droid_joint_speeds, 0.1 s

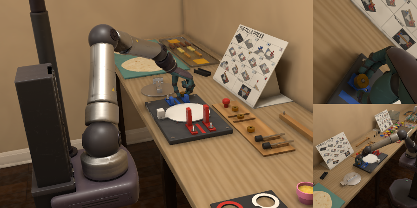R joints -74 44 -30 74 -9 42 53, 474 485 46, -1 -1 -100, 99 14 -1, 27, tips 9 26 123, 24 69 125, 6 68 124, -9 40 60, -21 40 55. Torso joints 581. Base. Camera -15 -1067 682, 21 90 -39, 96 -26 -7

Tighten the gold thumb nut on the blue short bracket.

[1.27, -0.22, 1.46, 0.16, 0.32, -0.51, -2.22, 0.70, 0.032, 0.008, 0.000, 0.000, 0.000, 0.000, 0.000, 0.000, 0.000, 0.000, 0.000, 0.012, -0.001, -0.010, 0.032, 0.000, 0.000, 0.000, 0.00]
